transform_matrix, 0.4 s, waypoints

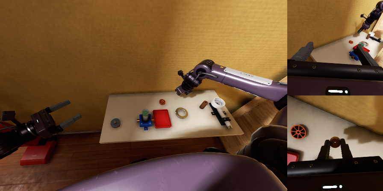R 514 -381 108, 37 -13 -92, 24 -94 23, 27. L 422 242 261, 57 -80 -17, -81 -59 8, 110. Base. Camera 128 -18 640, 61 -15 -78, -23 -97 0
right matrix: 0.899 0.237 0.368 0.514 0.302 -0.945 -0.129 -0.381 0.317 0.227 -0.921 0.108; gripper: 0.027
left matrix: 0.160 -0.806 0.570 0.422 -0.090 -0.587 -0.805 0.242 0.983 0.078 -0.166 0.261; gripper: 0.110
base: 0.000 0.000 0.000

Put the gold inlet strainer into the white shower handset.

right matrix: 0.944 0.148 0.293 0.464 0.219 -0.949 -0.227 -0.523 0.245 0.279 -0.929 0.114; gripper: 0.000
left matrix: 0.159 -0.806 0.571 0.422 -0.089 -0.587 -0.804 0.241 0.983 0.077 -0.166 0.261
